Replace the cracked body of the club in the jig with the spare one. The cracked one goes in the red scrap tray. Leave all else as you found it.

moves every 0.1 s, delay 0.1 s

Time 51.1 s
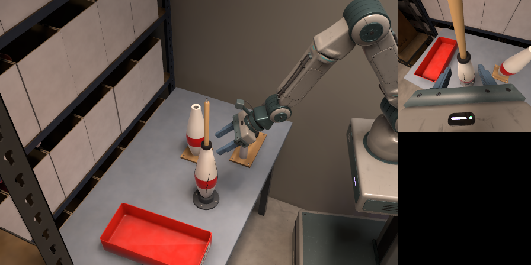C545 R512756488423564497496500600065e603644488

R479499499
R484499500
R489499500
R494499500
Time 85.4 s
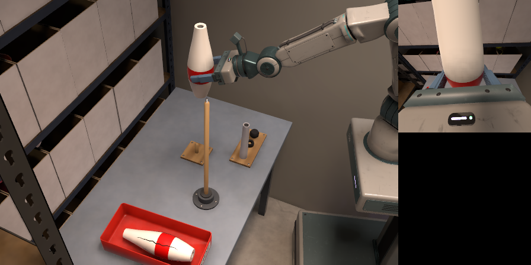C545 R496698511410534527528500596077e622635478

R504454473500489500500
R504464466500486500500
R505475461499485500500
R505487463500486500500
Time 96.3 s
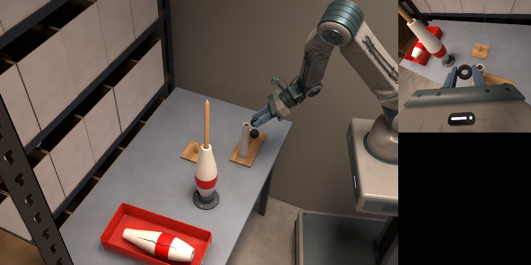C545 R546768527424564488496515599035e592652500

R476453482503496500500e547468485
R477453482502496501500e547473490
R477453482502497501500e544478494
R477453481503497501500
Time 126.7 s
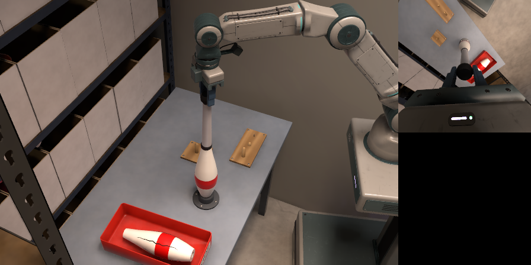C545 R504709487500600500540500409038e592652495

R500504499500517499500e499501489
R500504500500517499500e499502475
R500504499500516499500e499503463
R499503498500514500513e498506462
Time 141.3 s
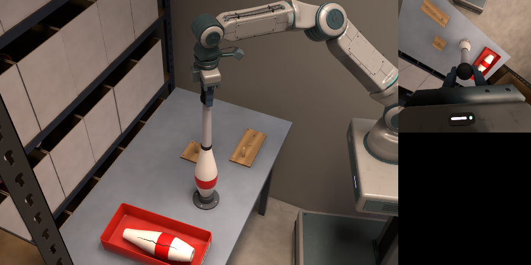C545 R504709487500600500528500404038e586661516

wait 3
R500502500
R500504500500504500500
R500504500500523500500
R500504500500544500500
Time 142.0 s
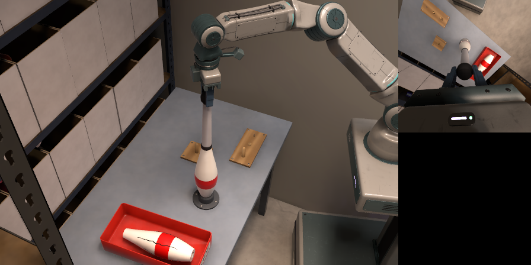C545 R504709487500600500526500404038e587661516

R499504500500554500500
R500504500500556500500
R499504500500556500500
R499504500500557500500
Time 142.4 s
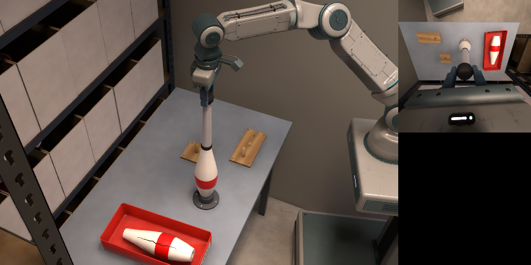C545 R504709487500600500458500409038e588658513

R499504500500557500500e502496494
R500504500500557500500e502496494
R500504500500556500500e503496492
R500504500500556500500e502496491
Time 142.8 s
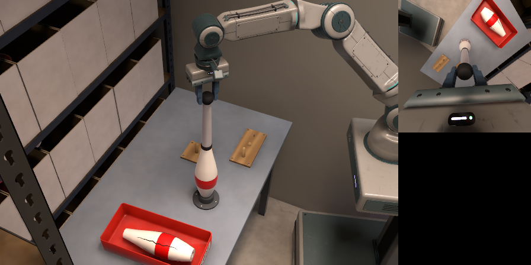C545 R504709487500600500405500469038e589656509

R499504500501557500500
R499504500500557500500
R500504500500556500500
R500504500500556500500
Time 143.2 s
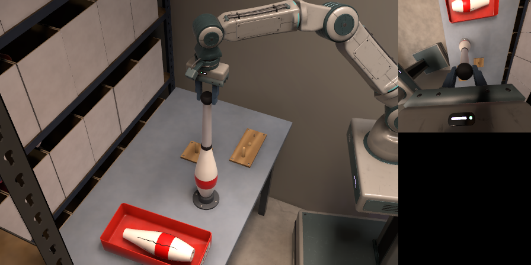C545 R504709487500600500413500548038e590654505

R500504500500557499500
R499504500500557499500
R500504500500557499500
R500504500500557500500
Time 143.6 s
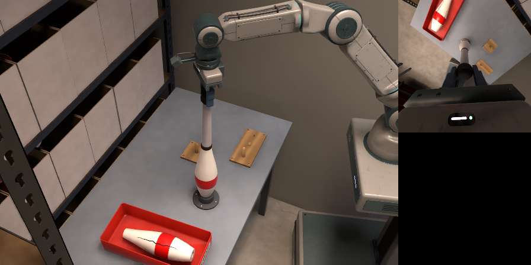C545 R504709487499600500475500597038e591653501

R500504500500556500500
R500504500500556499500
R500504500500557499500
R500504499500557499500e500499494
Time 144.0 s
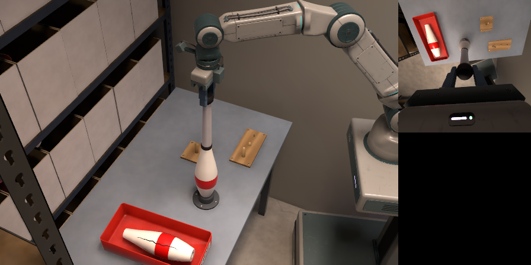C545 R504709487499600500554501584038e592652497

R500504499500556500500e500499494
R500504500500556500500
R500504500500557499500
R500504500500557499500
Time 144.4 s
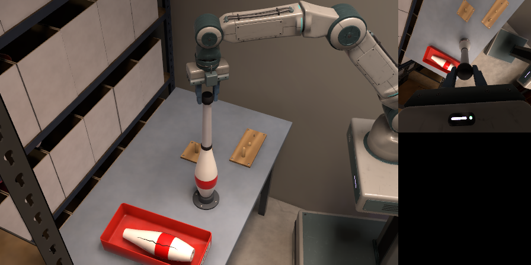C545 R504709487499600500598501519038e592651494

R500504500500557499500
R501504500500557499500
R500504500500556499500
R500504500500554499500
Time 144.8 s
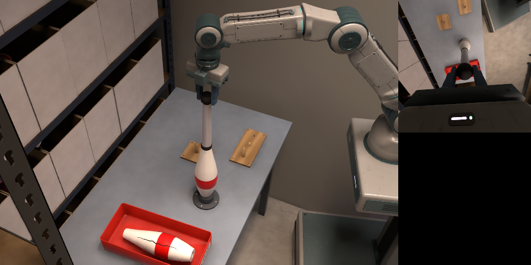C545 R504709487499600500580501441038e592651490

R500504499500541499500
R501504499500527499500
R501504500500519499500
R500504500499518499500
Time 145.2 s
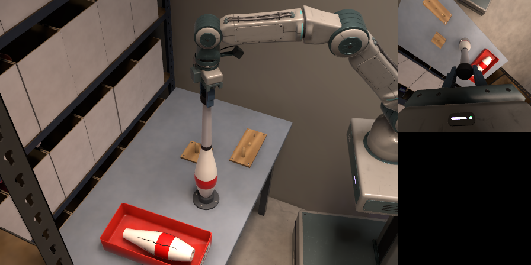C545 R504709487499600500534501406038e592652486

R500504500500518499500
R500505499500518499500e498503487
R500504499500515499500e498505478
Re498505482
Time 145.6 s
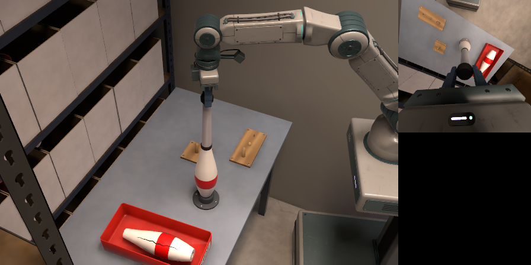C545 R504709487499600500510500400038e592652484

R500504499500503500500
hold
hold
hold
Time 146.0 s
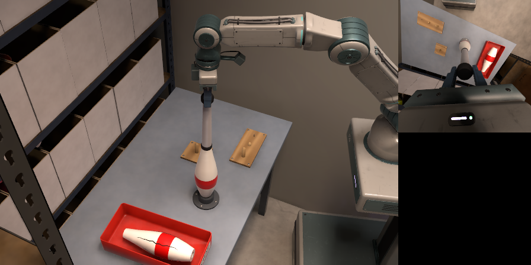C545 R504709487499600500503500400038e592653479

R499504500499501499533
hold
hold
hold
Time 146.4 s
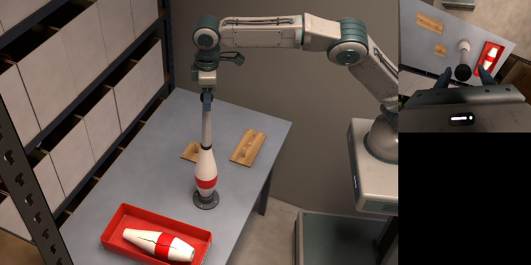C545 R504710487500600500502500400071e592653479

R501494500500500500511
R500482500
R500468500500500500517
R501457500e495504500
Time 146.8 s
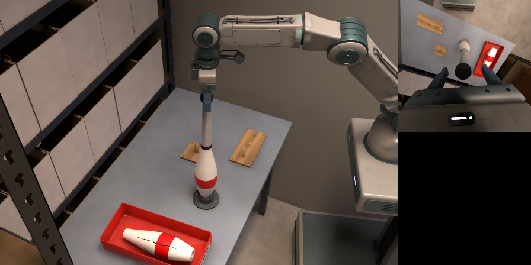C545 R504707487500600500502500400082e592653480

R501455500500500500512e491509500
R500460499e487513503
R500470500e487513505
R500485501e492508503
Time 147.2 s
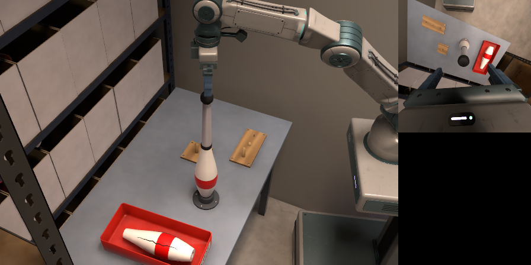C545 R504689486500600500502500400110e588656481

hold
hold
R500500500
hold
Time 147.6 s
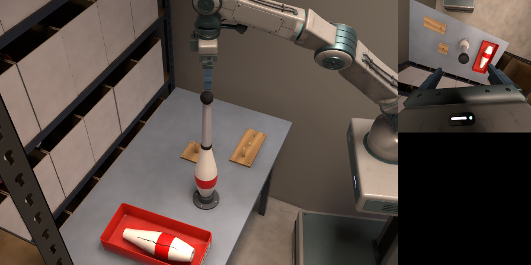C545 R504685487500600500502500400110e586658481

hold
hold
hold
hold
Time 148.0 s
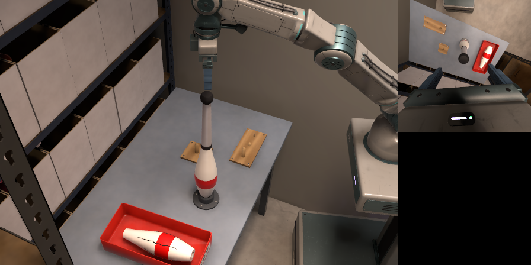C545 R504685487500600500502500400110e586658481

hold
hold
hold
hold
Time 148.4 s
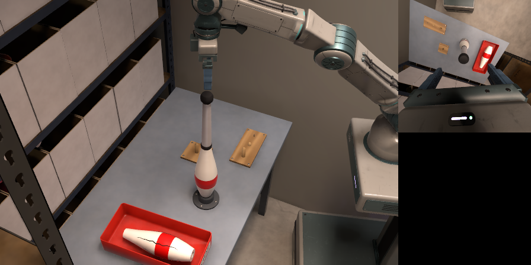C545 R504685487500600500502500400110e586658481

done
